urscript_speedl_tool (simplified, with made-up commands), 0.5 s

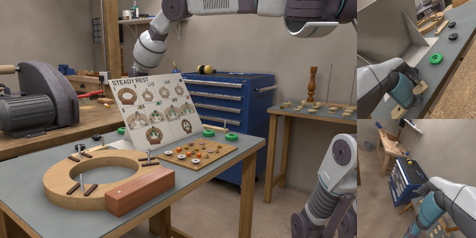R 533 -200 1515, 0 100 0, -5 0 100, 119, tips 21 -14 152, 30 130 154, 6 130 155. L -180 348 1349, 0 100 1, -42 -1 91, 28, tips 22 -31 153, 33 -82 154, 8 -75 155. Base. Camera 373, 0 24 97, 100 0 0

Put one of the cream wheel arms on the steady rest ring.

right: speedl(in_tool([0.000, 0.000, 0.000, 0.00, 0.00, 0.00]), a=5)
right: rq_move(0)
right: set_thumb([0.000, 0.000, 0.000])
right: set_index([0.000, 0.000, 0.000])
right: set_middle([0.000, 0.000, 0.000])
left: speedl(in_tool([0.000, 0.000, -0.035, 0.00, 0.00, 0.00]), a=5)
left: rq_move(227)
left: set_thumb([0.000, 0.000, 0.000])
left: set_index([0.000, 0.000, 0.000])
left: set_middle([0.000, 0.000, 0.000])
set_base([0.000, 0.000, 0.000])
